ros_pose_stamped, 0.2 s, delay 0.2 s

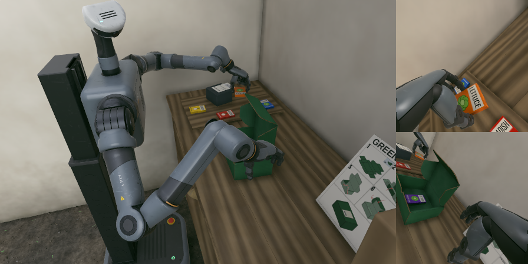R 499 -324 1023, 15 9 -98, 84 52 18, 78, tips 17 -1 124, 28 94 125, 6 94 125, -17 95 121. L 607 324 967, 2 2 -100, -100 5 -2, 36, tips 16 -9 124, 26 -78 125, 6 -45 65, -13 -42 58. Base. Camera 258 -936 1613, 7 82 -57, 99 -13 -6
right_pose: {position: {x: 0.4991, y: -0.3241, z: 1.0229}, orientation: {x: 0.486, y: 0.869, z: 0.078, w: 0.043}}
right_gripper: {position: 0.0779}
right_thumb: {thumb_x: 0.0168, thumb_y: -0.0007, thumb_z: 0.1237}
right_index: {index_x: 0.0279, index_y: 0.0936, index_z: 0.1247}
right_middle: {middle_x: 0.0056, middle_y: 0.0938, middle_z: 0.1247}
right_ring: {ring_x: -0.0169, ring_y: 0.0946, ring_z: 0.1205}
left_pose: {position: {x: 0.6068, y: 0.3243, z: 0.9667}, orientation: {x: -0.690, y: 0.723, z: -0.002, w: 0.014}}
left_gripper: {position: 0.0361}
left_thumb: {thumb_x: 0.0165, thumb_y: -0.0085, thumb_z: 0.1236}
left_index: {index_x: 0.0263, index_y: -0.0777, index_z: 0.1247}
left_middle: {middle_x: 0.0056, middle_y: -0.0446, middle_z: 0.0651}
left_ring: {ring_x: -0.0135, ring_y: -0.0421, ring_z: 0.0575}
base: {forward: 0.0000, left: 0.0000, turn_left: 0.000}

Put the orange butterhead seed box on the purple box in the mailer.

right_pose: {position: {x: 0.4992, y: -0.3241, z: 1.0231}, orientation: {x: 0.486, y: 0.869, z: 0.078, w: 0.044}}
right_thumb: {thumb_x: 0.0167, thumb_y: -0.0010, thumb_z: 0.1238}
right_index: {index_x: 0.0282, index_y: 0.0931, index_z: 0.1247}
right_middle: {middle_x: 0.0056, middle_y: 0.0936, middle_z: 0.1247}
right_ring: {ring_x: -0.0168, ring_y: 0.0946, ring_z: 0.1205}
left_pose: {position: {x: 0.5317, y: 0.2246, z: 0.9650}, orientation: {x: -0.588, y: 0.809, z: 0.000, w: 0.007}}
left_gripper: {position: 0.0207}
left_thumb: {thumb_x: 0.0176, thumb_y: -0.0159, thumb_z: 0.1235}
left_index: {index_x: 0.0264, index_y: -0.0714, index_z: 0.1240}
left_middle: {middle_x: 0.0056, middle_y: -0.0446, middle_z: 0.0650}
left_ring: {ring_x: -0.0134, ring_y: -0.0421, ring_z: 0.0574}
